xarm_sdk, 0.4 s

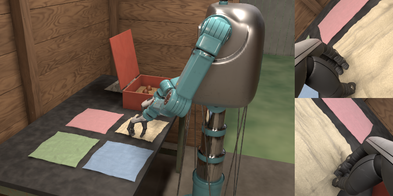R 387 -111 817, 0 0 -100, 100 7 0, 0, tips 15 32 124, 21 45 124, 3 47 125. L 382 88 815, 4 0 -100, -99 10 -4, 29, tips 15 -26 124, 21 -71 126, 4 -70 126. Base. Camera -47 1406 1618, 25 -88 -39, -96 -28 1
right.set_servo_cartesian([387.1, -111.4, 817.1, -179.9, 0.1, 94.0])
right.set_gripper_position(0)
right.move_thumb(15.4, 31.7, 123.9)
right.move_index(21.1, 45.1, 123.8)
right.move_middle(2.8, 47.5, 125.3)
left.set_servo_cartesian([381.9, 87.8, 815.2, -177.9, 0.1, -95.9])
left.set_gripper_position(260)
left.move_thumb(15.0, -26.3, 123.7)
left.move_index(20.9, -71.5, 126.1)
left.move_middle(3.6, -69.9, 125.9)
base.move(0.0, 0.0, 0.0)

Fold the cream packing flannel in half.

right.set_servo_cartesian([387.4, -111.3, 816.7, -179.9, 0.1, 94.0])
right.move_thumb(19.4, 65.5, 108.8)
right.move_index(17.7, 25.7, 112.7)
right.move_middle(5.6, 35.7, 118.5)
left.set_servo_cartesian([379.9, 88.7, 814.6, -178.3, 0.2, -95.9])
left.set_gripper_position(650)
left.move_thumb(16.1, 5.9, 122.1)
left.move_index(20.9, -85.5, 124.9)
left.move_middle(4.5, -93.3, 124.7)
